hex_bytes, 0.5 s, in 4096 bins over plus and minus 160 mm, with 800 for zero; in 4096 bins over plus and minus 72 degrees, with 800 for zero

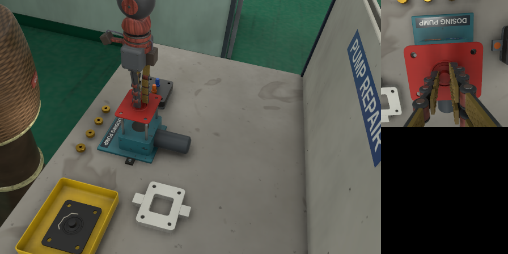R -88 566 661, 0 100 0, 25 0 97, 15. Camera 737, 7 71 70, 100 -10 0

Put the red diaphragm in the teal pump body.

7F7803876800800800F1F
